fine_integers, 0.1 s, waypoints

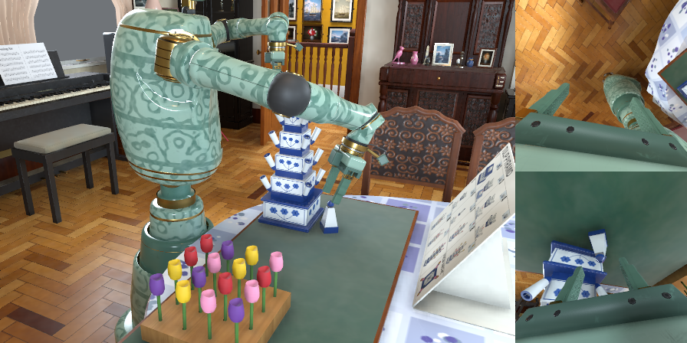R 454 -265 120, -35 -4 -94, 14 -99 -1, 64. L 347 340 317, 0 0 -100, 1 -100 0, 110. Base. Camera 219 -1314 568, 3 94 -34, 100 -3 1
45386,-26517,12013,30678,2162,-5625,6370,34667,34009,31683,31407,134,-39,11000,0,0,0

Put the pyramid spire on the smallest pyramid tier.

45274,-26491,8648,30666,2198,-5653,6370,34630,33951,31732,31418,7,-7,11000,-14,11,1
